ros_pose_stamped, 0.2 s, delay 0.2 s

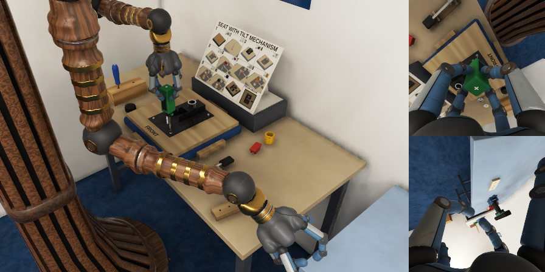R 363 -772 942, 35 -66 -67, 49 -48 73, 21, tips 0 -20 163, 146 0 158, 0 20 163, -143 0 161. L 427 -4 1057, 0 -1 -100, -98 -19 0, 35, tips 0 27 178, 27 1 178, 1 -28 179, -27 -1 178. Base. Camera -158 -1012 1772, 47 62 -62, 79 -61 -2
right_pose: {position: {x: 0.3632, y: -0.7718, z: 0.9418}, orientation: {x: 0.857, y: 0.314, z: 0.055, w: 0.404}}
right_gripper: {position: 0.0210}
right_thumb: {thumb_x: 0.0000, thumb_y: -0.0202, thumb_z: 0.1627}
right_index: {index_x: 0.1460, index_y: -0.0004, index_z: 0.1576}
right_middle: {middle_x: -0.0001, middle_y: 0.0204, middle_z: 0.1631}
right_ring: {ring_x: -0.1425, ring_y: 0.0000, ring_z: 0.1607}
left_pose: {position: {x: 0.4266, y: -0.0040, z: 1.0568}, orientation: {x: 0.770, y: -0.638, z: 0.005, w: 0.004}}
left_gripper: {position: 0.0351}
left_thumb: {thumb_x: 0.0000, thumb_y: 0.0266, thumb_z: 0.1780}
left_index: {index_x: 0.0274, index_y: 0.0008, index_z: 0.1783}
left_middle: {middle_x: 0.0011, middle_y: -0.0281, middle_z: 0.1787}
left_ring: {ring_x: -0.0274, ring_y: -0.0009, ring_z: 0.1783}
base: {forward: 0.0000, left: 0.0000, turn_left: 0.000}

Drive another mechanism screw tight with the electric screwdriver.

right_pose: {position: {x: 0.3626, y: -0.7719, z: 0.9412}, orientation: {x: 0.857, y: 0.314, z: 0.055, w: 0.404}}
right_gripper: {position: 0.0215}
right_thumb: {thumb_x: 0.0000, thumb_y: -0.0207, thumb_z: 0.1628}
right_index: {index_x: 0.1461, index_y: -0.0004, index_z: 0.1579}
right_middle: {middle_x: -0.0001, middle_y: 0.0205, middle_z: 0.1630}
right_ring: {ring_x: -0.1468, ring_y: 0.0000, ring_z: 0.1565}
left_pose: {position: {x: 0.4302, y: -0.0048, z: 1.0791}, orientation: {x: 0.778, y: -0.628, z: 0.009, w: 0.003}}
left_gripper: {position: 0.0200}
left_thumb: {thumb_x: -0.0010, thumb_y: 0.0021, thumb_z: 0.1641}
left_index: {index_x: -0.0078, index_y: 0.0048, index_z: 0.1563}
left_middle: {middle_x: 0.0045, middle_y: 0.0079, middle_z: 0.1558}
left_ring: {ring_x: 0.0080, ring_y: -0.0054, ring_z: 0.1557}
base: {forward: 0.0001, left: -0.0001, turn_left: 0.000}
